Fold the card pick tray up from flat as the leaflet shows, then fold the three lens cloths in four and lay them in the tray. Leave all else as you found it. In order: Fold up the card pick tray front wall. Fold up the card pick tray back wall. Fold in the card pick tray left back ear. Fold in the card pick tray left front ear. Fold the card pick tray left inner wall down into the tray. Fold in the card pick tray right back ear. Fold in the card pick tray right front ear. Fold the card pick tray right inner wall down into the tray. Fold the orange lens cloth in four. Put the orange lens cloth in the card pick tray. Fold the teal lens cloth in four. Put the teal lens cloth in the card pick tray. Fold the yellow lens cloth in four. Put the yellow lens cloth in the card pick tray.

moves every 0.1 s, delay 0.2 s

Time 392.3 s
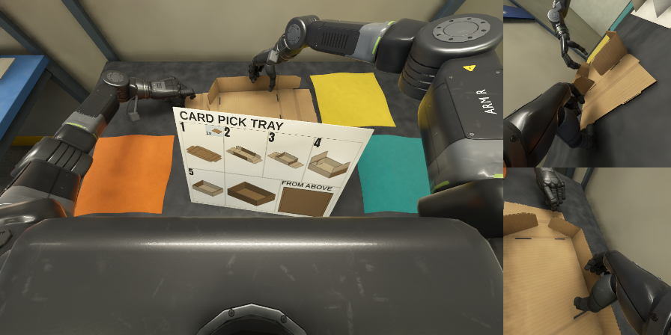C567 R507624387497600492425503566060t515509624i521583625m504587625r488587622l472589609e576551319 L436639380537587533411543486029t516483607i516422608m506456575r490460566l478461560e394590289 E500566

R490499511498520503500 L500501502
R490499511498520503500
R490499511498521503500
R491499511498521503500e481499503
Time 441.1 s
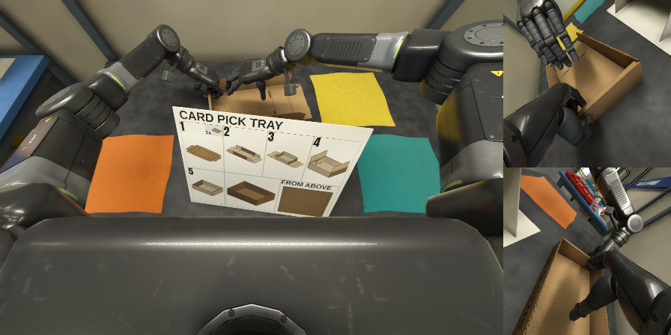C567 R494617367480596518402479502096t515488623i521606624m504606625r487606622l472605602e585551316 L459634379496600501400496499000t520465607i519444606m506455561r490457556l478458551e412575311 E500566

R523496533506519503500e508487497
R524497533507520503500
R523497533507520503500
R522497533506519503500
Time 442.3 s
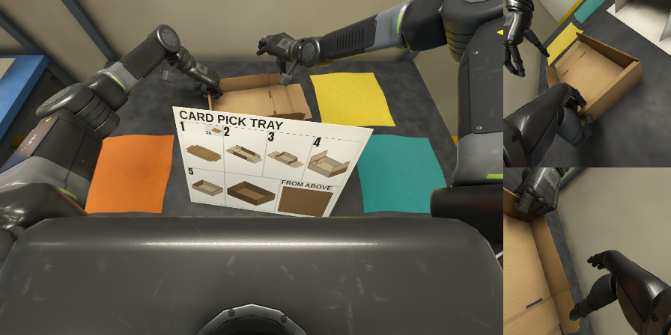C567 R517615403494588548428463559096t515488623i521606624m504606625r487606622l472605602e576533318 L459635379495600500400495499001t520465606i519444606m506454561r490457556l478458551e412575311 E500566

R501505535
R501507533
R502513521500501500500
R501519509
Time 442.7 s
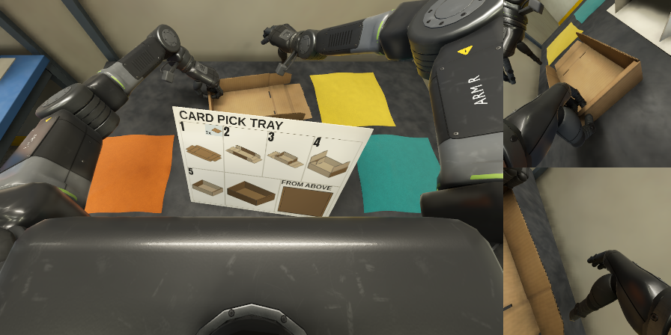C567 R520616417497586551433461563096t515488623i521606624m504606625r487606622l472605602e571541320 L459635379496600501400496499001t520465606i519444606m506454561r490457556l478458551e412575311 E500566

R498522501
R498520500
R499514499
hold
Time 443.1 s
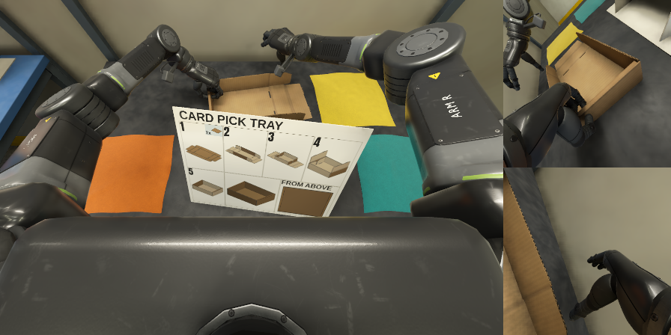C567 R520623421498586551433461563096t515488623i521606624m504606625r487606622l472605602e569555320 L459635379496600501400496499001t520465606i519444606m506454561r490457556l478458551e412575311 E500566

hold
hold
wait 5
R499499494
R500499488500499500500
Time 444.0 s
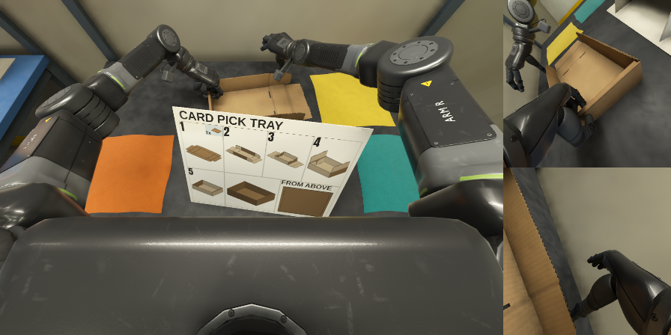C567 R519626421498586551433461563096t515488623i521606624m504606625r487606622l472605602e569559320 L459635379496600501400496499001t520465606i519444606m506454561r490457556l478458551e412575311 E500566

R501499487
R502500489 Lt499478485
R501501487
R501502483
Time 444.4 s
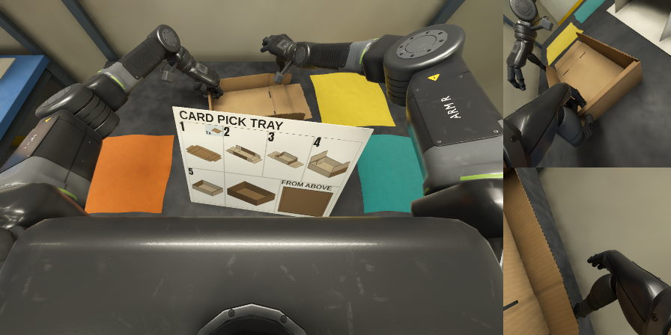C567 R520625418497586551433461563096t515488623i521606624m504606625r487606622l472605602e571555320 L460635379496600501400496499001t520465606i519444606m506454561r490457556l478458551e412575311 E500566

R501502480
R500503480e503485500
R497503480t502499500e502488500
R495502481
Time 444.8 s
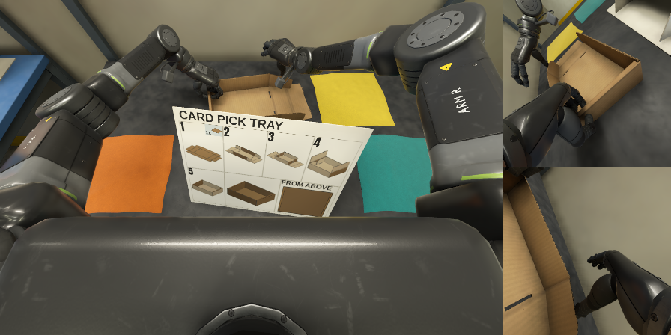C567 R520626413497586551432461562096t514488623i521606624m504606625r487606622l472605602e572548320 L459635379495600500400495499001t520465606i519445606m506454561r490457556l478458551e412575311 E500566

R492501481
R490501483e499493500
R489501485497495502500e513507497
R489501488495490504500t502498500
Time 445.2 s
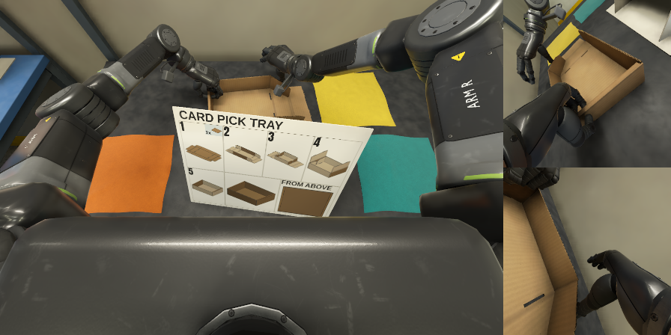C567 R518627406497586551433461563096t514489623i521606624m504606625r487606622l472605602e572543320 L459634379495600500400495499001t519465606i519445606m506454561r490457556l478458551e412575311 E500566

R491500491494486505500
R492499492494487505500
R492499492496492503500 L501506498
R489498492
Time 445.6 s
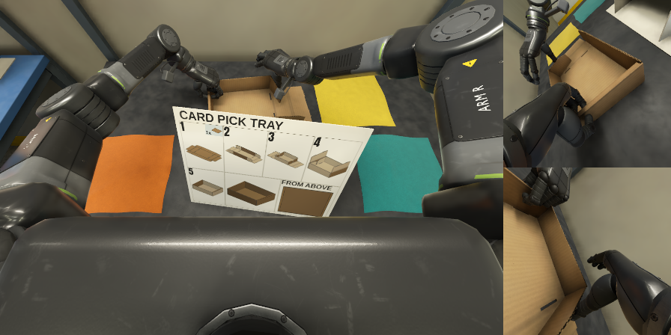C567 R513628401489588546427461557096t515487623i521606624m504606625r487606622l472605602e579549318 L459635379495600500400495499001t519465606i519445606m506454561r490457556l478458551e412575311 E500566

R489499494500499501500
R494499497t501500500
Rt501501500
hold
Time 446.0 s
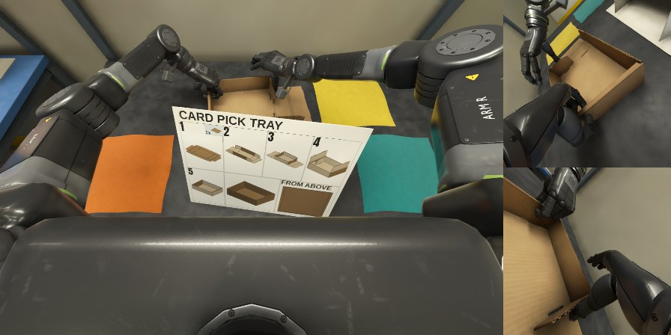C567 R510627398483589541424461553096t516487623i521606624m504606625r487606622l472605602e582553317 L459635379495600500400495499001t519465606i519445606m506454561r490457556l478458551e412575311 E500566

hold
hold
R492500494
R486500489t500501500
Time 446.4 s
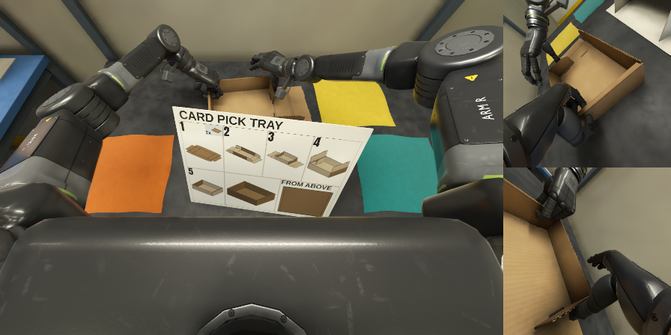C567 R509627398483589541424461553096t516488623i521606624m504606625r487606622l472605602e582554317 L459635379495600500400495499001t519465606i519445606m506454561r490457556l478458551e412575311 E500566

R481500490
R482499496
R483499501
R485499503t501502500
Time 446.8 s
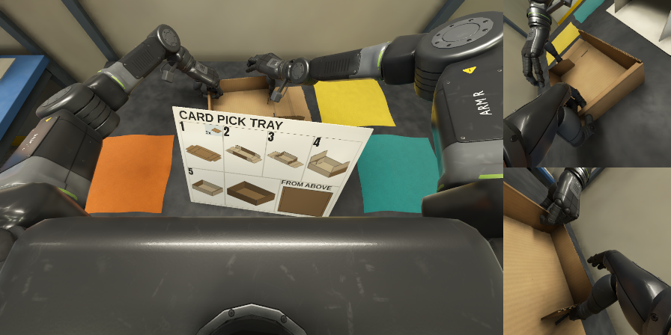C567 R505628395483589541424461553096t515488622i521606624m504606625r487606622l472605602e578550318 L459635379495600500400495499001t519465606i519445606m506454561r490457556l478458551e412575311 E500566

R486499505
R488500505t501503500
R489499506t501503501
R492499506
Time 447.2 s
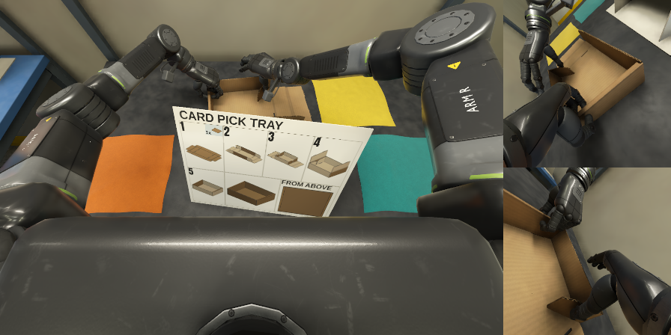C567 R499628396483589541424461553096t515489622i521606624m504606625r487606622l472605602e572549320 L460635379495600500400495499001t519465606i519445606m506454561r490457556l478458551e412575311 E500566

R495499504
hold
R500499500
hold
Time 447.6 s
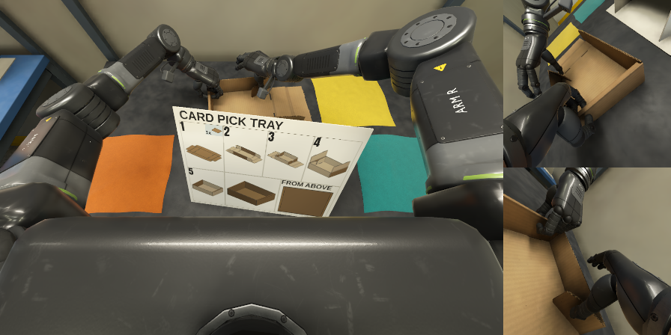C567 R496628398483589541424461553096t516491623i521606624m504606625r487606622l472605602e569551321 L460635379495600500400495499001t519465606i519445606m506454561r490457556l478458551e412575311 E500566

hold
hold
Rt500501500
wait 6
Rt500502501
hold
hold
Rt499501500
Lt498478486i504517487
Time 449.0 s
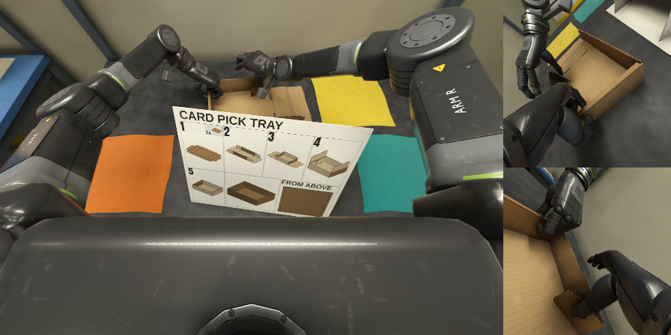C567 R496628398483589541424461553096t516492623i521606624m504606625r487606622l472605602e569551321 L460635379495600500400495499001t519465606i519445606m506454561r490457556l478458551e412575311 E500566

hold
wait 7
R511499493
R522499488500500501500
R532498489t501500500
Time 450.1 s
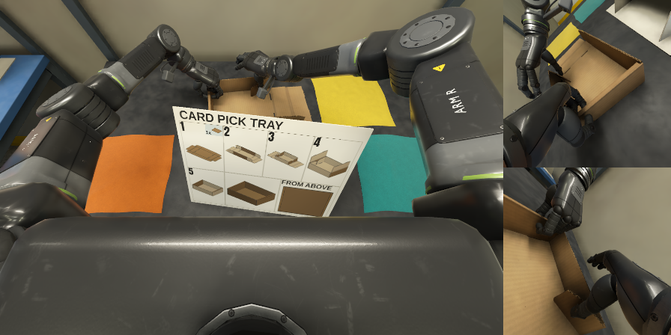C567 R496628398483589541424461553096t515492623i521606624m504606625r487606622l472605602e569551321 L460635379495600500400495499001t519465606i519445606m506454561r490457556l478458551e412575311 E500566

R532499494t500497500
R532500500t500496500
R529500502500499500500
R526495493499495502500
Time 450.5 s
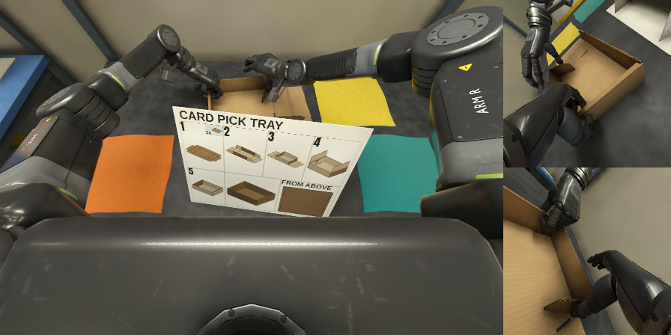C567 R505627395482589542425460553096t516491623i521606624m504606625r487606622l472605602e579550318 L459635379495600500400495499001t519465606i519445606m506454561r490457556l478458551e412575311 E500566

R523490480498491504500
R524486472497488504500
R522484470498487504500
R516485469498486503500
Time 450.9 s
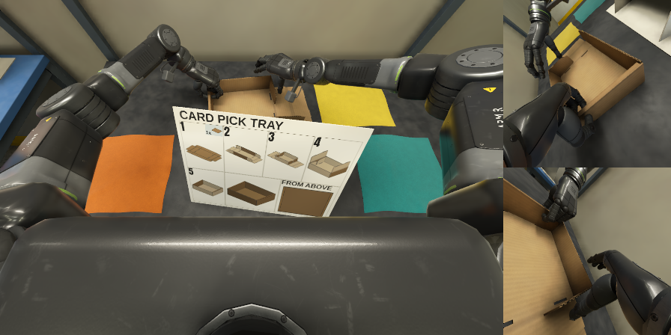C567 R515626392478589539423459549096t515488623i521606624m504606625r487606622l472605602e593559311 L460635379495600500400495499001t519465606i519445606m506454561r490457556l478458551e412575311 E500566

R510488467497485502500
R506489467496484501500
R505490467496484501500
R505490467496484501500e512499489
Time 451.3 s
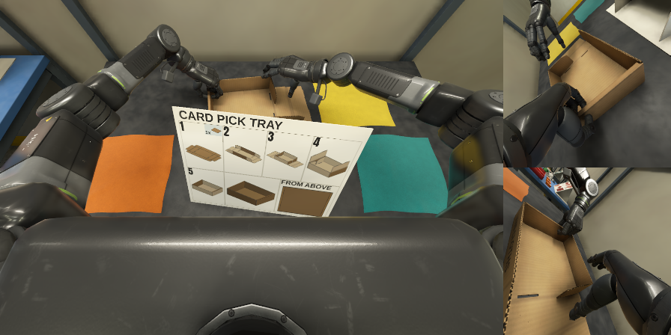C567 R522621381469589532417458536096t515488623i521606624m504606625r487606622l472605602e605569301 L459635379495600500400495499001t519465606i519445606m506454561r490457556l478458551e412575311 E500566

R505491467496486501500
R504494467497490500500
R503499467
R503502467
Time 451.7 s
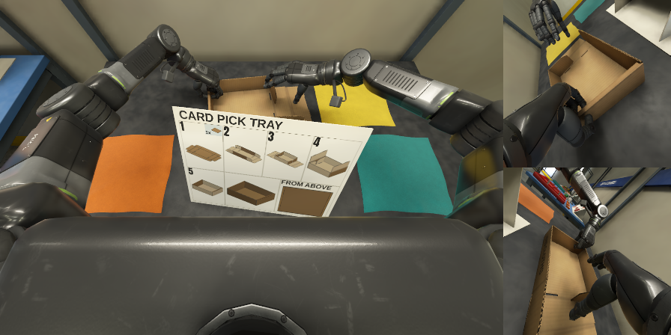C567 R524617368462590521411458520096t515488623i521606624m504606625r487606622l472605602e610569296 L459635379495600500400495499001t519465606i519445606m506454561r490457556l478458551e412575311 E500566

R503504468
R502509479
R500517490e502505495
R498521498
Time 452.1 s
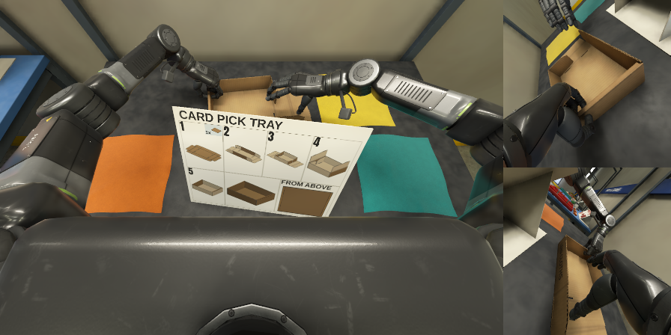C567 R525618355462591518410459517096t515488623i521606624m504606625r487606622l472605602e616568289 L459635379495600500400495499001t519465606i519445606m506454561r490457556l478458551e412575311 E500566

R498521499
R498513499
hold
hold
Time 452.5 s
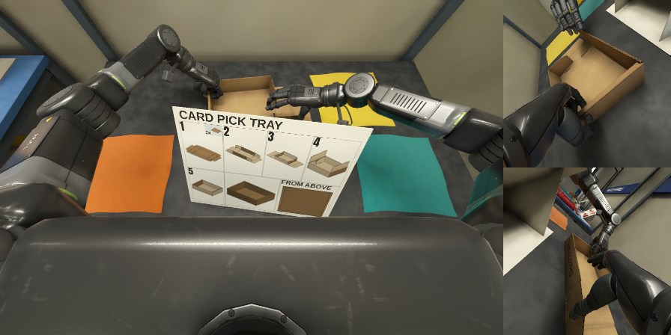C567 R525625352462591518410459517096t515488623i521606624m504606625r487606622l472605602e616571288 L459635379495600500400495499001t519465606i519445606m506454561r490457556l478458551e412575311 E500566

hold
hold
hold
R499500501
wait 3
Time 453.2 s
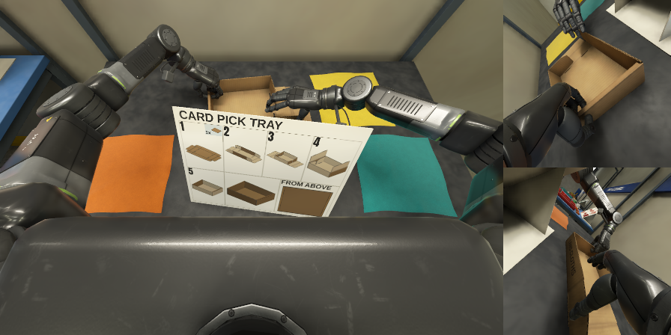C567 R525626353462591518410459517096t515488623i521606624m504606625r487606622l472605602e616572288 L459635379495600500400495499001t519465606i519445606m506454561r490457556l478458551e412575311 E500566

R500500504
R500501508
R500501514
R498500518
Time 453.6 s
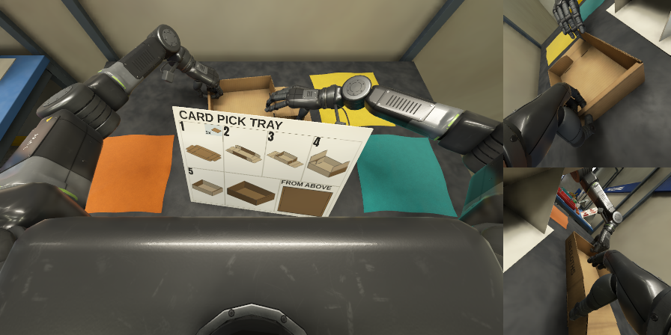C567 R525627354462591518410459517096t515488623i521606624m504606625r487606622l472605602e615572288 L459635380495600500400495499001t519465606i519445606m506454561r490457556l478458551e412575311 E500566

R496499520
R493499520
R491499518
R489499517t498500500e486499515
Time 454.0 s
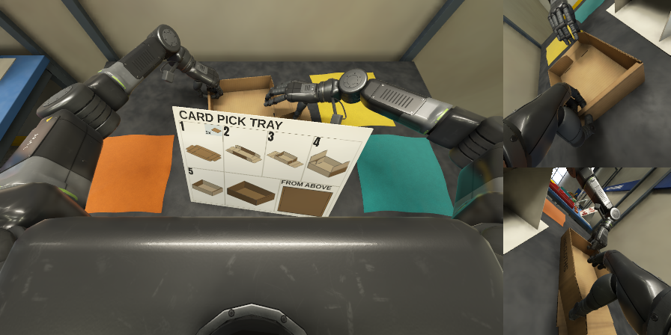C567 R524627360462591518410459517096t516488623i521606624m504606625r487606622l472605602e612574292 L459635379495600500400495499001t519465606i519445606m506454561r490457556l478458551e412575311 E500566

R487499515
R485499514
R483499512t498500500
R481499509t498501500
